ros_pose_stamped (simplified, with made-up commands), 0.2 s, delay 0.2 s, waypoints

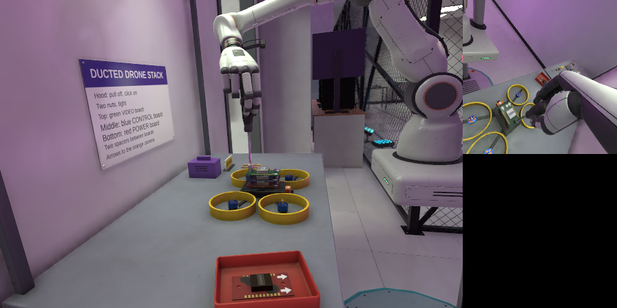R 570 69 1141, 2 1 -100, -45 89 0, 29, tips 22 41 177, 34 90 178, 9 93 178, -14 57 93, -30 55 84. Base. Camera 383 887 1215, 28 -93 -25, -96 -27 -8
pose: {position: {x: 0.5697, y: 0.0687, z: 1.1410}, orientation: {x: -0.230, y: 0.973, z: 0.003, w: 0.010}}
gripper: {position: 0.0291}
thumb: {thumb_x: 0.0216, thumb_y: 0.0410, thumb_z: 0.1766}
index: {index_x: 0.0337, index_y: 0.0900, index_z: 0.1780}
middle: {middle_x: 0.0089, middle_y: 0.0928, middle_z: 0.1780}
ring: {ring_x: -0.0137, ring_y: 0.0570, ring_z: 0.0934}
little: {little_x: -0.0304, little_y: 0.0554, little_z: 0.0844}
base: {forward: 0.0000, left: 0.0000, turn_left: 0.000}

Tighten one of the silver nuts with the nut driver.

pose: {position: {x: 0.5698, y: 0.0689, z: 1.1408}, orientation: {x: -0.230, y: 0.973, z: 0.002, w: 0.005}}
gripper: {position: 0.0312}
thumb: {thumb_x: 0.0218, thumb_y: 0.0378, thumb_z: 0.1761}
index: {index_x: 0.0337, index_y: 0.0850, index_z: 0.1780}
middle: {middle_x: 0.0089, middle_y: 0.0948, middle_z: 0.1778}
ring: {ring_x: -0.0143, ring_y: 0.0570, ring_z: 0.0943}
little: {little_x: -0.0302, little_y: 0.0555, little_z: 0.0854}
base: {forward: 0.0003, left: -0.0005, turn_left: 0.000}
